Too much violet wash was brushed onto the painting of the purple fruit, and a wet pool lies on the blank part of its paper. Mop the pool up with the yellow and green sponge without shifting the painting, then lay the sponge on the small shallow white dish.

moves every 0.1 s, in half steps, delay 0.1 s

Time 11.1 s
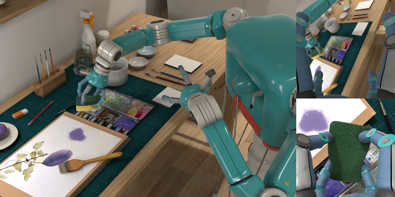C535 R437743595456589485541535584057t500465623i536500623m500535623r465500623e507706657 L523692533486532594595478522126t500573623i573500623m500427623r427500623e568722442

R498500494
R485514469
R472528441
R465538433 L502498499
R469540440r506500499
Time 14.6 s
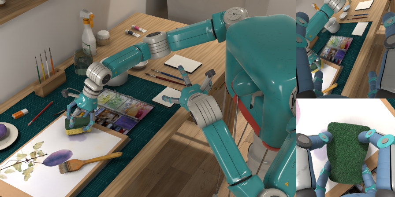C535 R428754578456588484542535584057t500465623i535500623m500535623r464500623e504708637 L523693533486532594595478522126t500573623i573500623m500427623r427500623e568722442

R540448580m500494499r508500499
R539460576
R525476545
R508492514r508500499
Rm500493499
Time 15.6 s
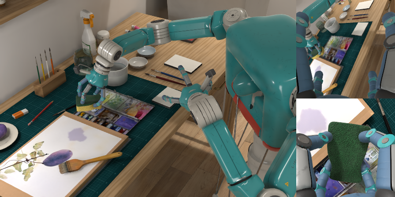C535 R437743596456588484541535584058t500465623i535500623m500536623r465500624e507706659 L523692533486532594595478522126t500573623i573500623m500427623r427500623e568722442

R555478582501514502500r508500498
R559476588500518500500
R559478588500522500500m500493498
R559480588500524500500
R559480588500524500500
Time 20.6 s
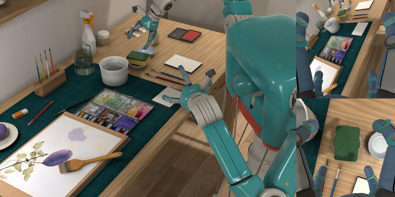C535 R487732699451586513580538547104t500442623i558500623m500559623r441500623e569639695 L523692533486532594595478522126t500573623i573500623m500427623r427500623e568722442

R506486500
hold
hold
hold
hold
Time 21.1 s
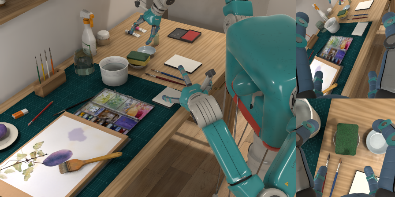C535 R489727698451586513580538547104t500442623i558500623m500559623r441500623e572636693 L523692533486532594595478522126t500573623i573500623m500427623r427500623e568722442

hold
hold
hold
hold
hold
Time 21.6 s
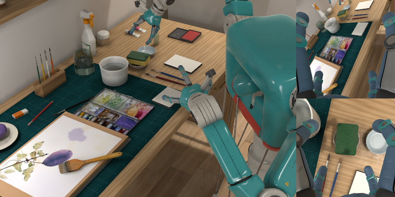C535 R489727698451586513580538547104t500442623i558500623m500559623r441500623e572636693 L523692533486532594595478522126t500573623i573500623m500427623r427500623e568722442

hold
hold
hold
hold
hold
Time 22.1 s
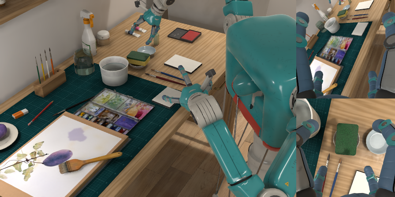C535 R489727698451586513580538547104t500442623i558500623m500559623r441500623e572636693 L523692533486532594595478522126t500573623i573500623m500427623r427500623e568722442

hold
hold
hold
hold
hold
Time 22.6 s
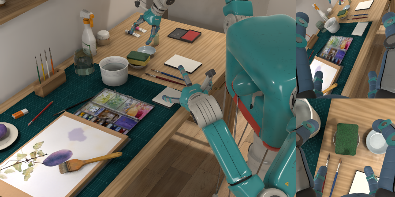C535 R489727698451586513580538547104t500442623i558500623m500559623r441500623e572636693 L523692533486532594595478522126t500573623i573500623m500427623r427500623e568722442

done
